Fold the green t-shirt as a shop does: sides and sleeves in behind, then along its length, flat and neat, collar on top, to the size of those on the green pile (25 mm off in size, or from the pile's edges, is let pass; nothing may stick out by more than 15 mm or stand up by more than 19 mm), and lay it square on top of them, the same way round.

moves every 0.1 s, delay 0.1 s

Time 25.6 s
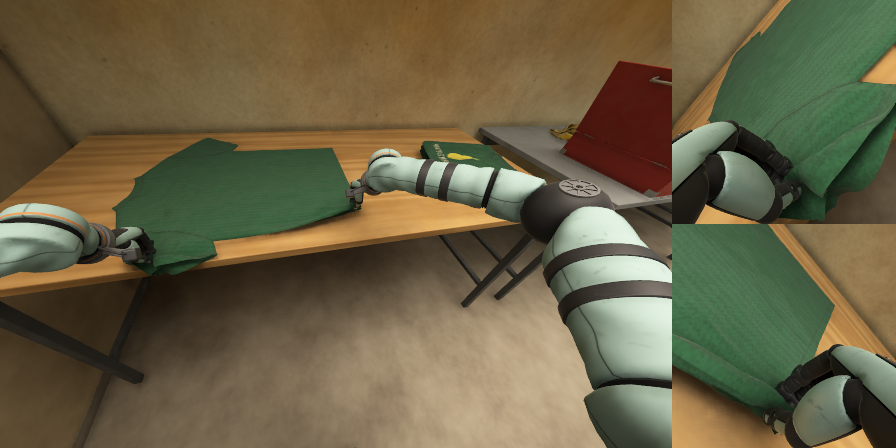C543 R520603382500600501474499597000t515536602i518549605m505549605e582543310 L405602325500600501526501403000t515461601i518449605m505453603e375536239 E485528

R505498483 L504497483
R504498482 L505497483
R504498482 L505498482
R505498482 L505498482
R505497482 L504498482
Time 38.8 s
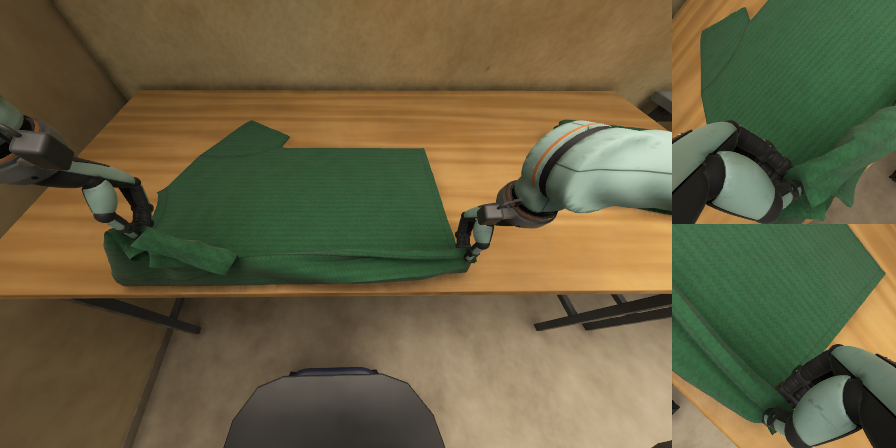C557 R557587296501587452498548587000t515536602i518549605m506549605e622521262 L431565292501588452502452412000t515461601i518449605m505453603e373516244 E499541

hold
hold
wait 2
R500499501499500500500 L500500506498500500500
R500499503497500500500 L500501514497500500500
R500500504496500500500 L500503518496500500500
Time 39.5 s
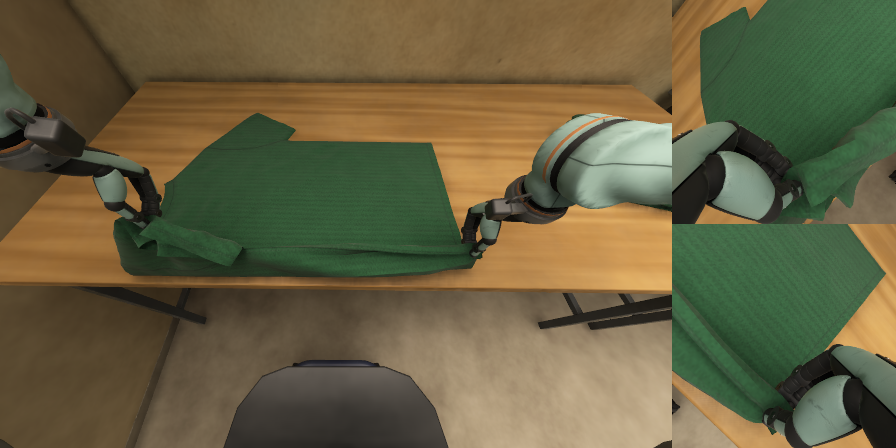C558 R558587295500587451499549587000t515536602i518549605m506549605e623521261 L432564294501587451501451413000t515461601i518449605m505453603e373516248 E500542

R500501505496500500500 L501505520495500500500
R501501505495500500500 L501506522494500500500
R501501505494500500500 L500507523494500500500
R500502505494500500500 L500509524494500501500
R500502506495500500500 L500511524494500501500
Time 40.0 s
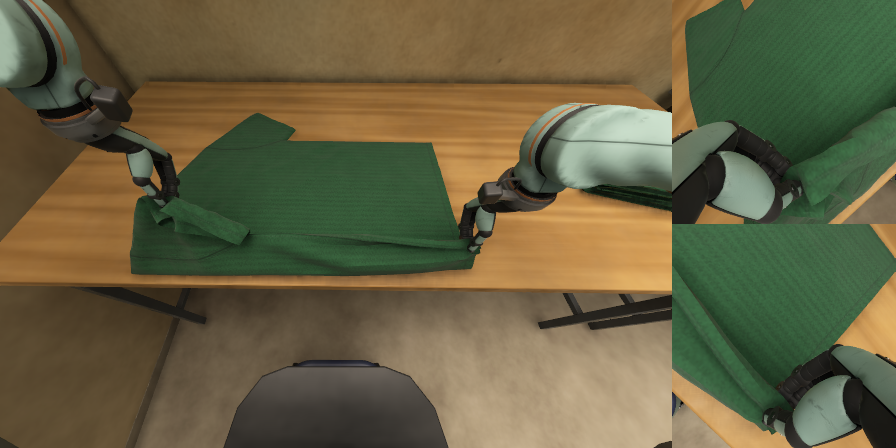C558 R558588298500582443500557582000t515536602i518549605m506549605e621522265 L432568306501581441500441419000t515461601i518449605m505453603e378516259 E500542

R500502506494500500500 L501512524494500500500
R500503506494500500500 L500513524494500500500
R500503506494500500500 L500516523495500500500
R500503506494500500500 L500519522495500500500
R500504505494500500500 L500520521495500500500
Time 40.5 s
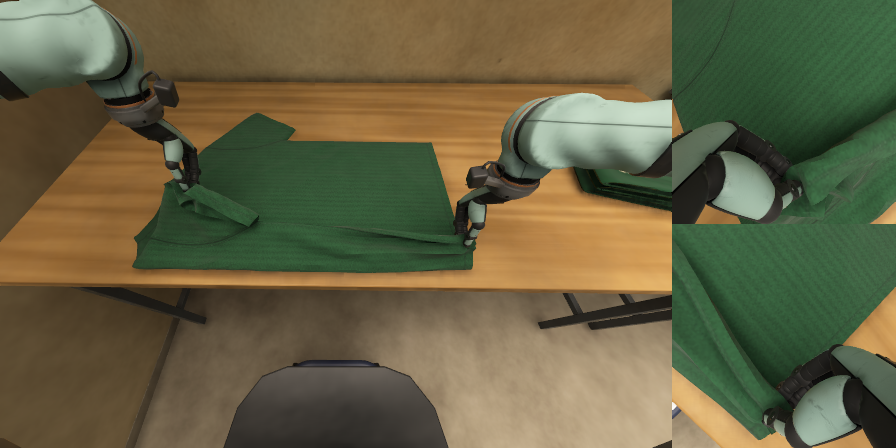C558 R558590302501575434500566575000t515536602i518549605m505549605e618523270 L432576319501573432501432427000t515461601i518449605m505453603e385520273 E500542

R500505505494500500500 L500520519495500500500
R500505505494500500500 L500520517496500500500
R500505504495500500500 L500519515496500500500
R500505504495500500500 L500517513496500500500
R500505504496500500500 L500517511497500500500
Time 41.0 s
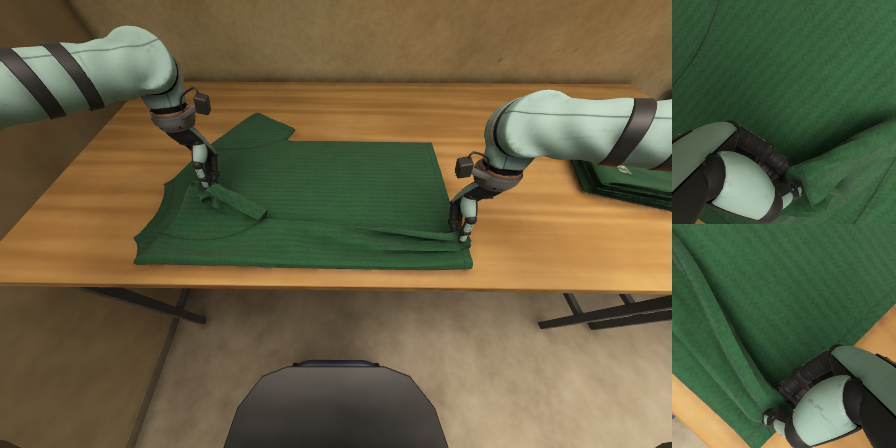C558 R558593304501567426500574567000t515536602i518549605m505548605e614525275 L431587330501565424500424435000t515461601i518450605m505453603e394527284 E500542

R500505503496500500500 L500515509498500501500
R500505502497500500500 L500512506498500501500
R500502501 L501506503
hold
hold
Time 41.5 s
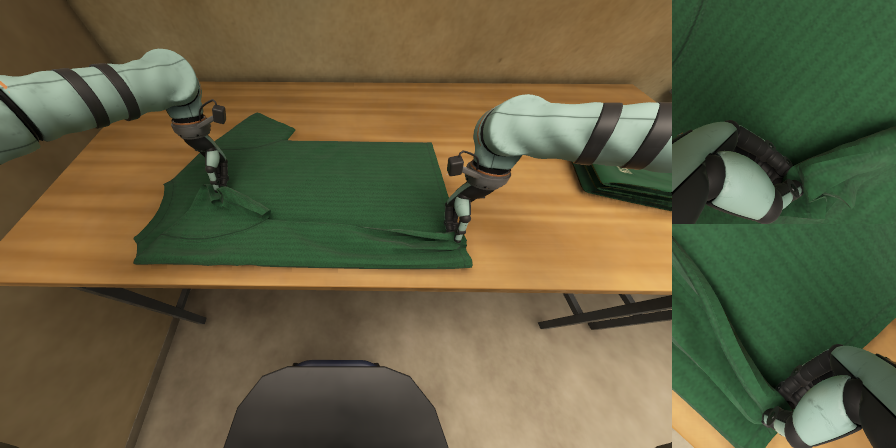C558 R558596306501562421500579562000t515536602i518548605m505548605e612527278 L432595335501561421501421439000t515461601i518450605m505453603e399533289 E500542

hold
hold
hold
R500499500 L499499499
R501499500 L499499499
hold
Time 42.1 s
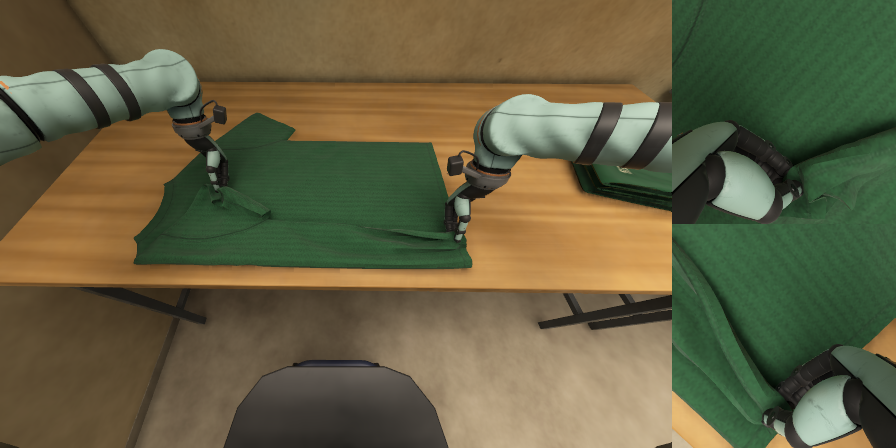C558 R558596307500562422500578562000t515536602i518548605m505548605e612527279 L431595335501562421501421438000t515461601i518450605m505453603e399533289 E500542

hold
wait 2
Rt503530482i498476488m499488494 Lt503474484i498525488m499509496
R499498499501500500500t500517492i499486494m498494497 L500498500501500500500t500488494i499515494m499504499
R499498499502500500500t498498500i500499499m498501500 L500498500502500500500t498506502i500503499m499497501
R500498499502500500500t498492501i500503500m498503500 L500498499502500500500t497512503i499499500m500495502
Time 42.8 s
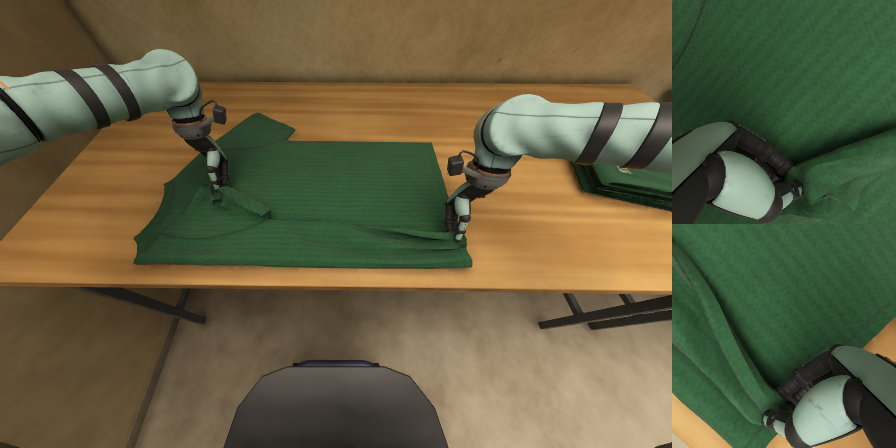C558 R558596307501563422500578563001t515535603i518548605m504549605e612527278 L431595335501562422501422438000t515461601i518449605m503454604e399533289 E500542

R501498499502500500500t498487502i499507500m499507500 L500498499502500500500t497518503i500495500m500490502
R500498499502500500500t498490502i499505501m500504501 L500498499502500500500t497513502i500497500m500495501
Rt499490501i500507500m500507500 L500499499502500500500t499510501i500494500m500493500
R500498499502500500500t500497500i500502500m500502500 L499499499502500500500t500502500i500498500m500499500
Rt500494500i500506500m500506500 L499498499502500500500t501505500i500493500m500494500
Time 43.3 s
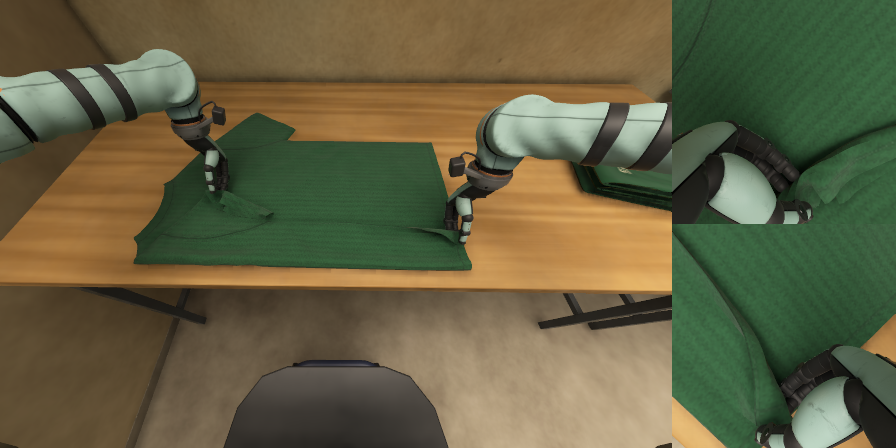C558 R558596307501565424500576565021t512522605i517556605m503556605e613527278 L431595335500565424501424435021t512478605i518445605m503444605e398533288 E500542

R500498499502500500500i500505500 L500498499502500499500m500495500
R500499502503500500500 L501498501503500499500
R500499504503500500500 L502498503504500500500t500502500
R500499506504500500500 L502499505504500500500
R500498507505500500500 L502499507505500500500
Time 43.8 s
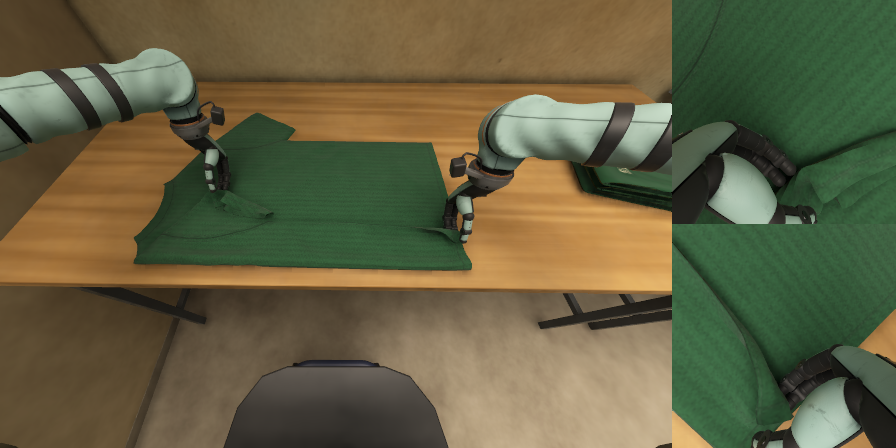C558 R558596309501569428500572569031t512518605i518561605m503561605e613527277 L432595337501569428501428431030t513482605i518439605m503439605e397533287 E500542

R500498508506500500500 L502499507506500500500
R500499508506500500500 L502499507506500500500
R500499508506500500500 L502499507505500500500
R500499508505500500500 L502499506505500500500
R500499506504500500500 L502499505505500500500
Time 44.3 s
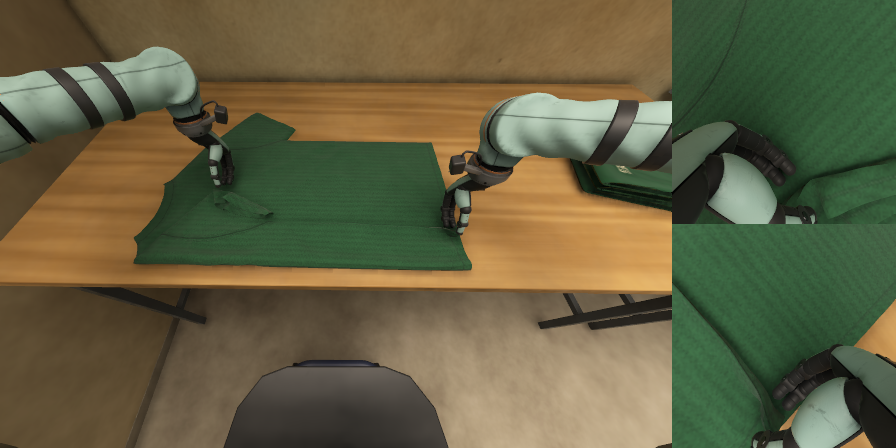C558 R558597314500576435500565576031t512517605i518561605m503561606e613527277 L433596342501576435501435424030t513482605i518439605m503439605e397533288 E500542

R500499504504500500500 L501499504504500500500
R500498502 L501499502
hold
hold
hold
R499497498503500500500t500501500i500499500m500499500 L498497496503500500500t500499500i500501500m500501500
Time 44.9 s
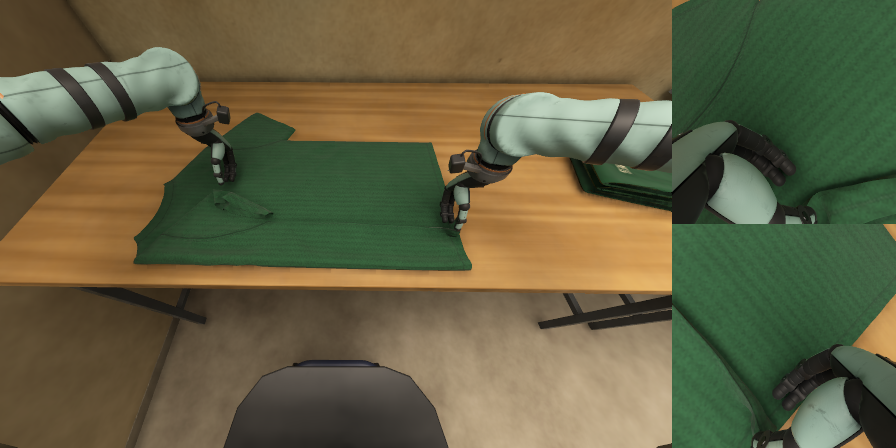C558 R558597316500579438500562579031t512517605i518561605m503561606e614528277 L433596344501579438501438421030t513482605i518439605m503439605e397533288 E500542

R499495497507500500500t500503500i500498500m500497500 L498495493507500500500t500497500i500502500m500503500
R500494496509500500500t501505499m500498499 L498494491509500500500t500495500m500501500
R501495495510500500500t501512498i500494499m500497499 L497495489510500500500t501487497i500507499m500504499
R501496494511500500500t500503500i500496500m500497500 L497496488511500500500t500498500i500503500m500503500e485492485
R500496494512500500500t500507498i500495499m500497499 L497496487511500500500t500492498i500505499m500504499e484493483
